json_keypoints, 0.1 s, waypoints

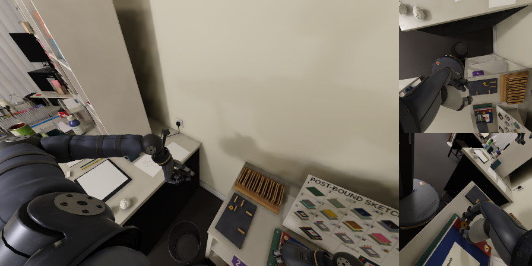R 356 -219 62, 0 0 -100, -5 100 0, 12, tips 14 34 124, 24 61 125, 6 61 125, -10 42 57, -22 41 52. L 388 235 305, 33 -81 -49, 18 -45 87, 17, tips 15 -31 125, 24 -62 126, 6 -63 125, -10 -40 66, -21 -39 60. Base. Camera 124 41 809, 67 37 -64, 48 -88 0
{"right": {"points": [356.0, -218.1, 181.9, 356.6, -234.8, 62.0, 354.9, -202.5, 61.9], "thumb": [14.1, 33.7, 123.6], "index": [23.8, 61.3, 124.6], "middle": [5.7, 60.9, 124.8], "ring": [-9.9, 41.8, 56.6], "little": [-21.6, 41.2, 51.8]}, "left": {"points": [347.9, 331.6, 363.7, 391.1, 226.5, 321.2, 384.4, 243.0, 289.3], "thumb": [14.8, -30.9, 124.6], "index": [24.0, -62.3, 125.6], "middle": [6.4, -62.7, 125.0], "ring": [-9.5, -40.3, 66.3], "little": [-21.0, -38.8, 59.9]}, "base": [0.0, 0.0, 0.000]}

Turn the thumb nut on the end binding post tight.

{"right": {"points": [356.4, -218.1, 181.9, 351.0, -226.6, 61.9, 360.4, -208.9, 61.9], "thumb": [16.7, 49.0, 118.5], "index": [22.2, 53.7, 122.0], "middle": [5.5, 52.7, 121.1], "ring": [-10.0, 42.7, 55.7], "little": [-21.2, 41.3, 51.7]}, "left": {"points": [349.0, 332.8, 363.3, 391.7, 227.4, 320.9, 384.9, 243.7, 289.0], "thumb": [15.5, -31.5, 123.8], "index": [24.0, -62.2, 125.6], "middle": [6.4, -63.7, 125.0], "ring": [-9.5, -40.4, 66.4], "little": [-20.8, -38.8, 59.9]}}
